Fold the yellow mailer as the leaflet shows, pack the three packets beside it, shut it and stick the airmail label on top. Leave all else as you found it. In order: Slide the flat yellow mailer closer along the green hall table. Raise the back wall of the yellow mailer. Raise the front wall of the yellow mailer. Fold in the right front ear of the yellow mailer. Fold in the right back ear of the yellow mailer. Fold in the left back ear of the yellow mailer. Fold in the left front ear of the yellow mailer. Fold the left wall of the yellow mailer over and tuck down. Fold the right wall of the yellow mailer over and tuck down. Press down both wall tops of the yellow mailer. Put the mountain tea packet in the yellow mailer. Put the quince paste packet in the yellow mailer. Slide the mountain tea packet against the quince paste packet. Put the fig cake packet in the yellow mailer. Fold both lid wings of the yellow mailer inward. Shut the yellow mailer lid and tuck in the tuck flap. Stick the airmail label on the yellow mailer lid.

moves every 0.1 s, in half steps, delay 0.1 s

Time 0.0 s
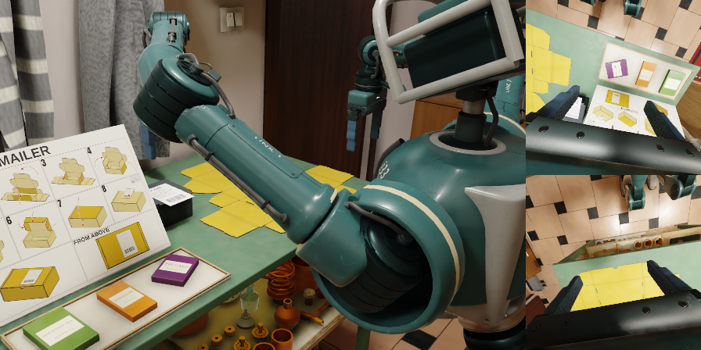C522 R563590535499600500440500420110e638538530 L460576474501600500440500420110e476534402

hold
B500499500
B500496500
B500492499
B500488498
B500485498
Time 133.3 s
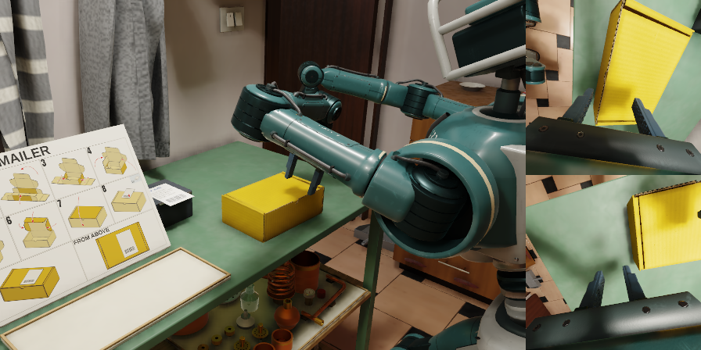C522 R532612579499600500433499425033e606575577 L521618533476594525431465564058e499552454

L373468451553510546490
L373476451553512546500
L380488454549512543490
L384500455548510541500
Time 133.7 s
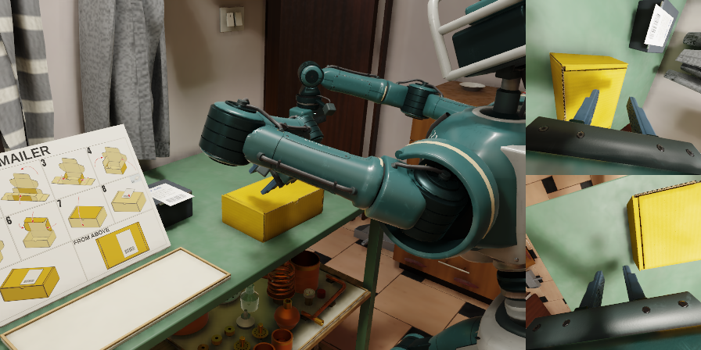C522 R532612579499600500433499425033e606575577 L493614522452564560455423546039e490557424

L388506456546512541490e492596371
L394512465542510540500e503608391
Re500498502 L402516479540508536500e513606425
L411532500535506533500e512596466
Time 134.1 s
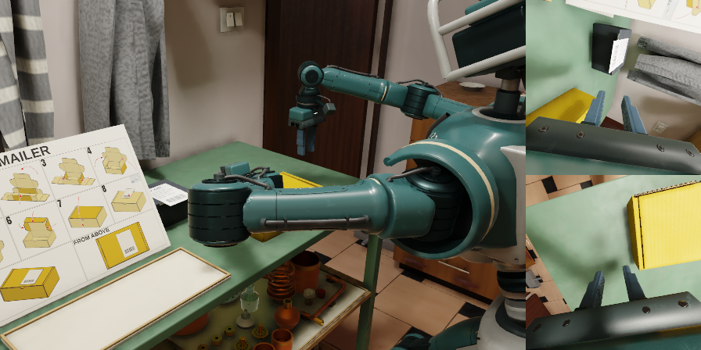C522 R532612579499600500434499425033e606574577 L470616514444526579483404520029e490578401

L424558527528504525500
L449560538522502516500
L476532522
L493506507
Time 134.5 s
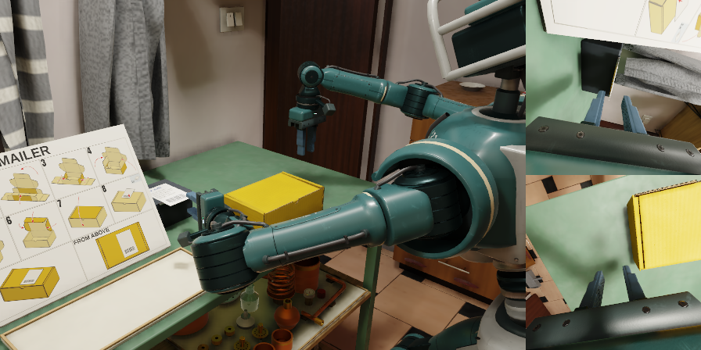C522 R532613579499600500433499425033e606575577 L459627519444508582496400506029e491592404

L499498504502498500500
hold
hold
hold
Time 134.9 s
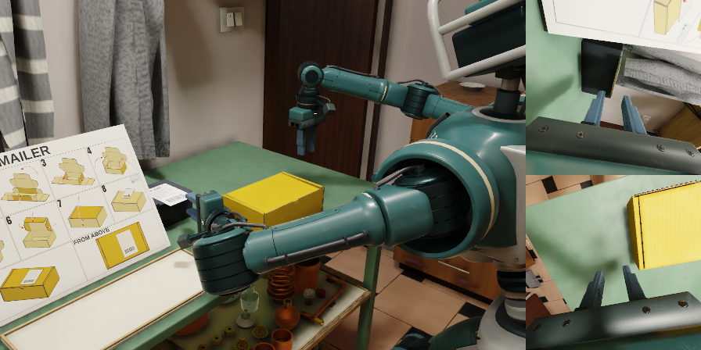C522 R532612579499600500433499425033e606575577 L458627519443506582496400505029e491594405

L486502510
L474504522
L471504525
L474504522
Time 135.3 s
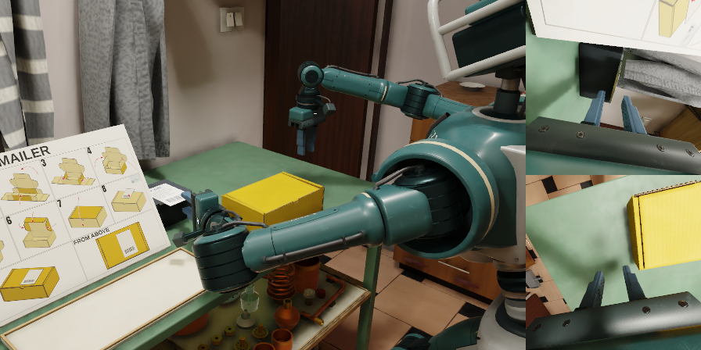C522 R532612579499600500433499425033e606575577 L454627523443506582496400505029e490595409

L484502511
L495502503500500500471
hold
L500500500
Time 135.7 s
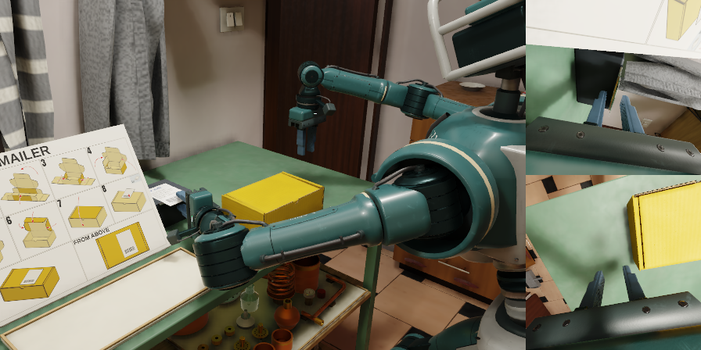C522 R532612579499600500434499425033e606575577 L452628525443506582496400505021e490595411

hold
hold
hold
hold
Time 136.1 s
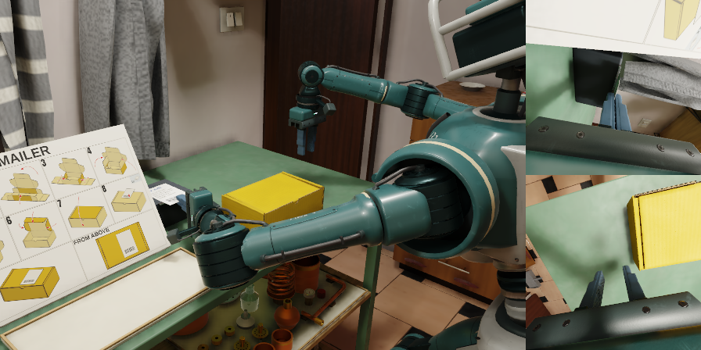C522 R532612579499600500434499425033e606575577 L452627525443506582497400504000e490595411

L502498498500500502500
L505490497502500502500
L507480493504502503500
L510472490505500505500e498486487
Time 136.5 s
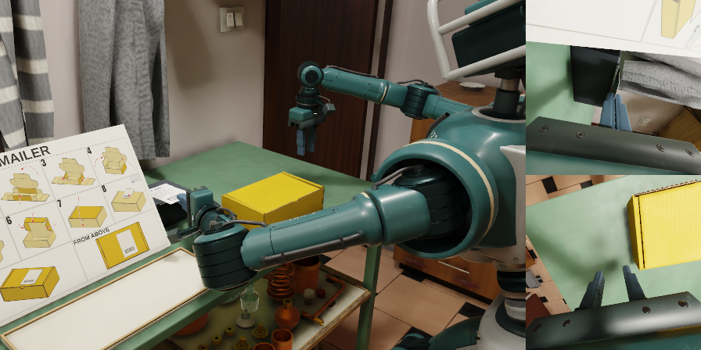C522 R532612579499600500433499425033e606575577 L452626524443504582498400503000e490595411

L514466488
L521460485504500503500
L526458478
L529458475
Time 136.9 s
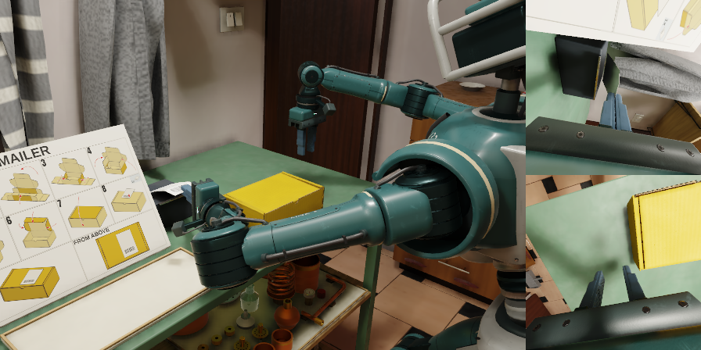C522 R532612579499600500433499425033e606575577 L456618521443500582500400500000e490592407

L538456466502500500500
L547458462
L551472464
L555488475
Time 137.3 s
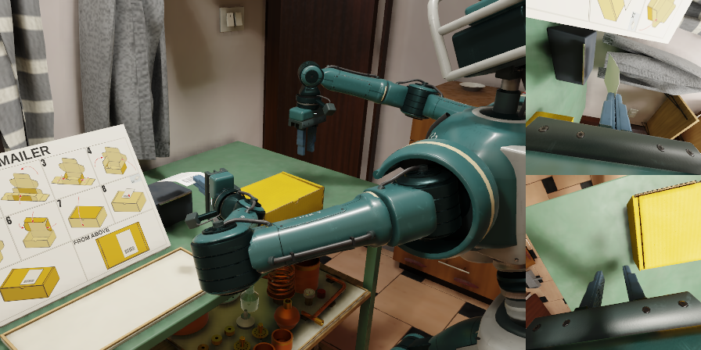C522 R532612579499600500434499425033e606575577 L467608513443499582500400499000e492587396

L570498496498502500500e499500504
L586504517496504499500e490502531
L601506540496504497500
L610508554495502495500
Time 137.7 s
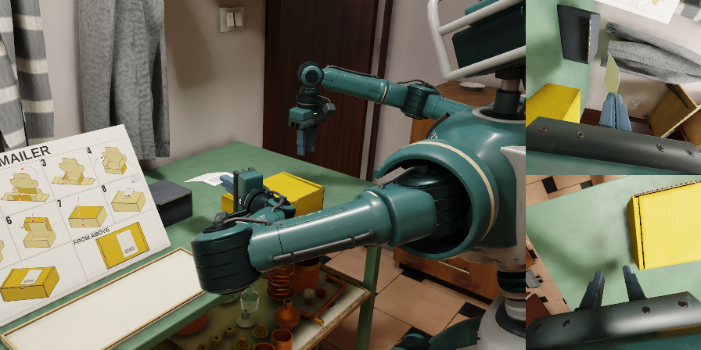C522 R532612579499600500433499425033e606575577 L482608514444501583500400501000e491587398

L613510563494504497500e490530612
L612508567494504497500e497528621
L601508562495504495500e508526617
L588508556494504497500
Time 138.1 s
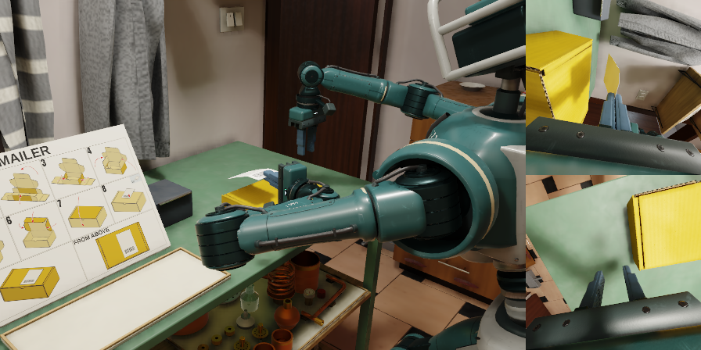C522 R532612579499600500433499425033e606575577 L507610528447507584497400506000e489594421

L563504544496502497500
L542502528498502498500
L520502514
hold
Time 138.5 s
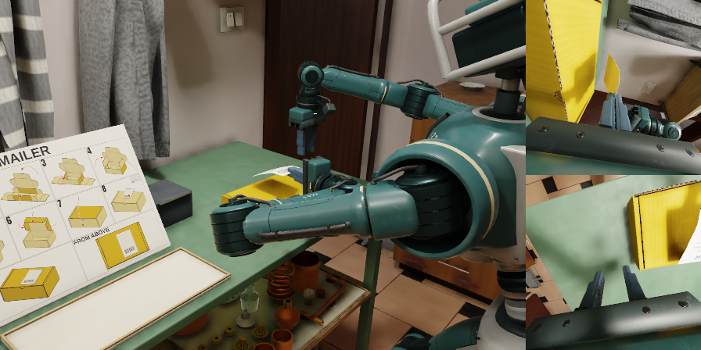C522 R532612579499600500433499425033e606575577 L520611536448510585495400508000e493598439

hold
hold
R481500482500502500500 L502520500
R460500462 L504536503
R435500442500502500500 L502536498e508514503
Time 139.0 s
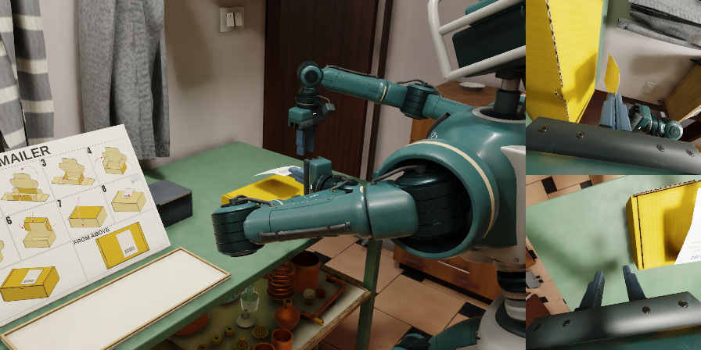C522 R529612576499600500433499426033e601575574 L520614537449510585495400508000e494601440

R417500429500502500500 L503526496
R416500422500502500500 L503522496
R423506428500502500500 L503524496
R441530443 L505522497
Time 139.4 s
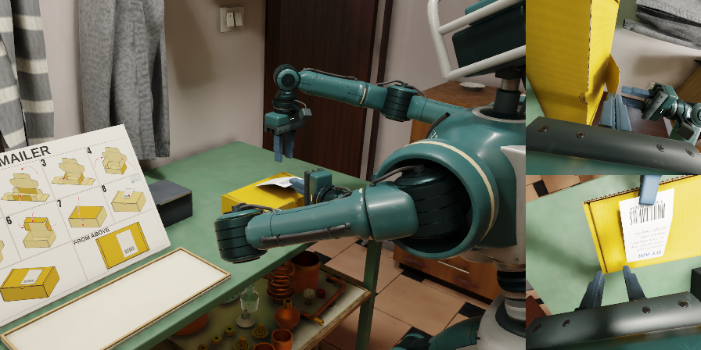C522 R514612563500600499432500427033e588573565 L521620536448509585495400508000e495603439

R461554459e467518466 L502518498
R479556478e487520483 L502512500
R493542493
R500528500
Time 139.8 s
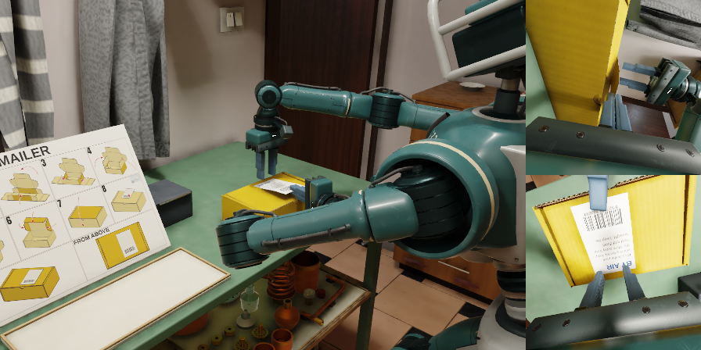C522 R505622554500600500431500427033e579576555 L521624536449509585495400508000e495605439

R502520502
hold
hold
hold
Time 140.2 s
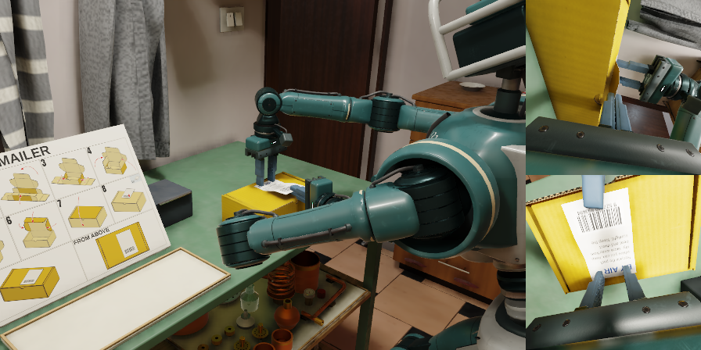C522 R505625553499600500432499427033e579578556 L521624536449509585495400508000e496605439

L500500500500498500510
hold
hold
hold
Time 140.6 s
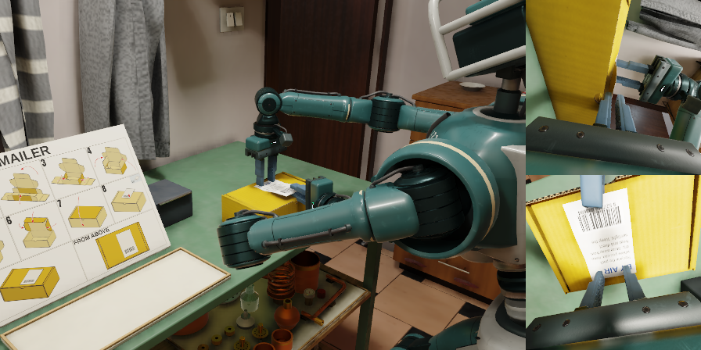C522 R505625553499600500432499427033e579578556 L522623536448509585495400508010e496605439

L500500498
L510500490
R500506500 L522498478
L527496472
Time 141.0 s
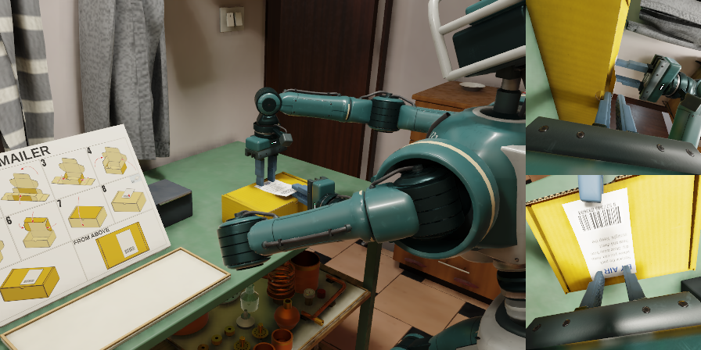C522 R505625553499600500432500427033e579578556 L524623533448509585495400508010e496606439

R500504500 L525502476e502506502
L514522488
L502538498
R502504500 L496536501
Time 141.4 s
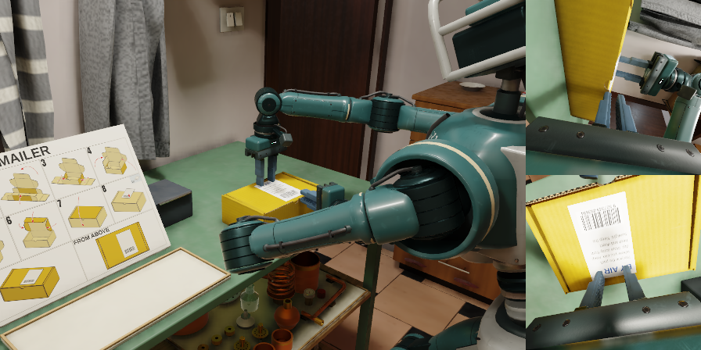C522 R505625553500600500432500427033e579578556 L527627530448509585495400508010e497609439

R505504497 L498526502
R512504490 L500514502
R522504481
R531506473
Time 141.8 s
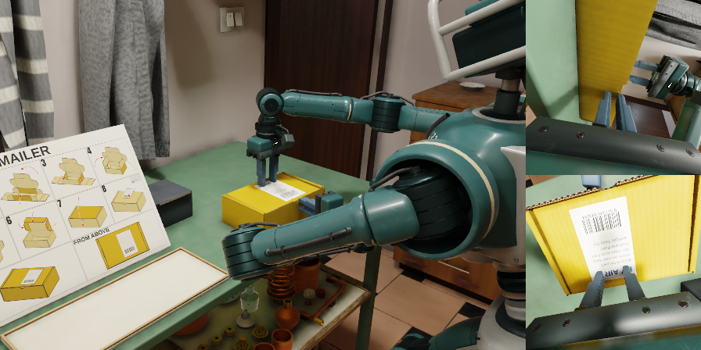C522 R506625552499600500432500427033e580579557 L527631530448509585495400507010e498611438

R538506466 L498502502
R541506461
R541506461e524508523
R539504462e523502520
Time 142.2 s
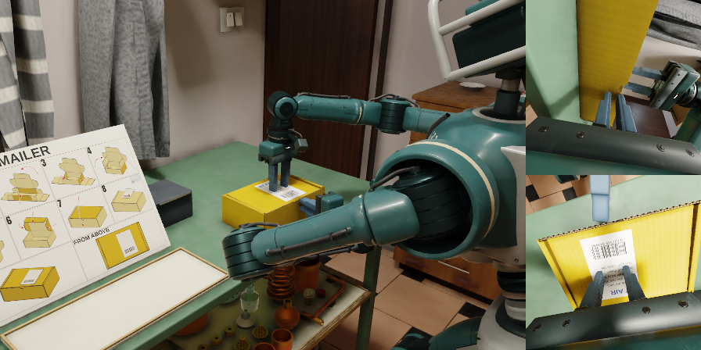C522 R514625544499600501432500427033e586581562 L527631530448509585495400508010e498611438

R534504469
R525504476
R517504485
hold
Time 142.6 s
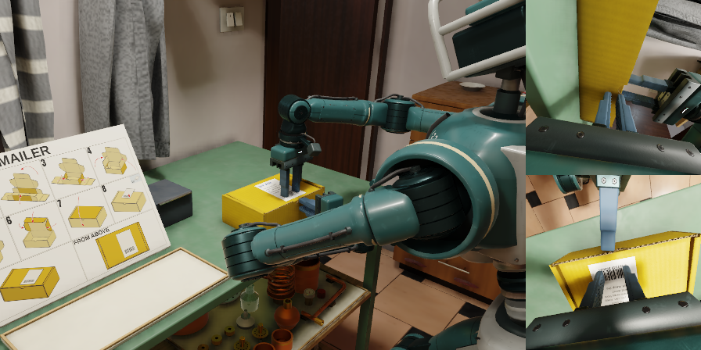C522 R520626538500600500432500427033e589582566 L527631530448509585495400508010e498611438

R503504496
hold
hold
R500484500 L513498482500500500514
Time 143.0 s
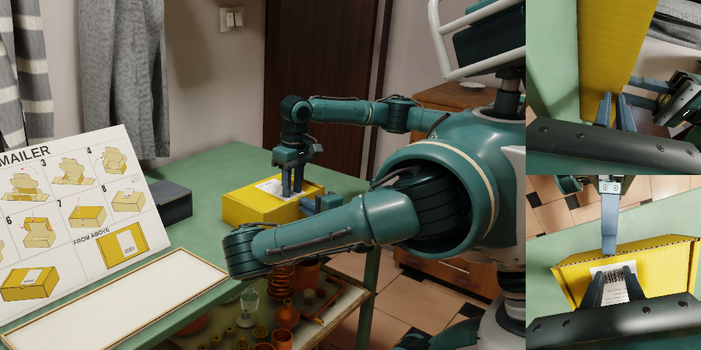C522 R521626538500600500432500427033e590582566 L527631530448509585495400508010e498611438

R502462502 L529496460500500500528
R514446511 L541498454e505512495
R534440524 L540498460500500500520
R569436547e565452546 L527500476e508512501
